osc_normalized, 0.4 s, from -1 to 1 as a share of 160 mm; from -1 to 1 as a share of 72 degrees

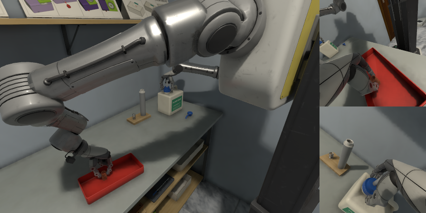R 759 -172 195, -1 0 -100, 95 32 -1, 56, tips 13 15 134, 26 87 135, 7 87 135, -11 44 71. L 406 434 40, -10 1 -99, 7 100 0, 9, tips 16 -32 134, 17 -67 136, 7 -48 68, -11 -46 61. Base. Camera -183 546 629, 74 -51 -44, -57 -82 0

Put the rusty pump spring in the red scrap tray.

[0.001, 0.004, -0.004, -0.002, -0.001, -0.615, -0.05, 0.003, -0.005, 0.000, 0.000, -0.002, 0.000, 0.000, -0.002, 0.000, 0.000, -0.001, 0.007, -0.001, 0.004, 0.182, 0.000, 0.000, 0.000, 0.72, -0.004, 0.037, 0.000, -0.001, -0.035, -0.002, 0.000, 0.000, 0.007, 0.000, 0.004, 0.008, 0.000, 0.000, 0.000]
